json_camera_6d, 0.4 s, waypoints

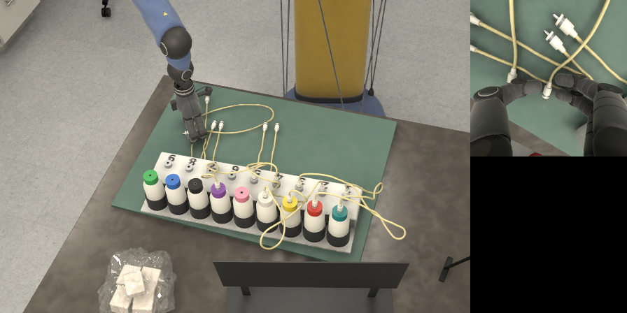R -134 -78 2078, 9 67 74, 39 66 -64, 22, tips 0 -23 158, 15 20 160, -15 22 161. Base. Camera 1548, -8 -64 -77
{"arm": {"position": [-0.134, -0.078, 2.078], "rotation": [0.916, -0.348, 0.200, 0.390, 0.661, -0.641], "gripper": 0.022, "thumb": [0.000, -0.023, 0.158], "index": [0.015, 0.020, 0.160], "middle": [-0.015, 0.022, 0.161]}, "base": [0.000, 0.000, 0.000]}

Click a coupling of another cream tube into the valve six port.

{"arm": {"position": [-0.134, -0.074, 2.082], "rotation": [0.916, -0.348, 0.199, 0.390, 0.661, -0.641], "gripper": 0.019, "thumb": [0.000, -0.024, 0.158], "index": [0.015, 0.012, 0.160], "middle": [-0.015, 0.022, 0.161]}, "base": [0.000, 0.000, 0.001]}
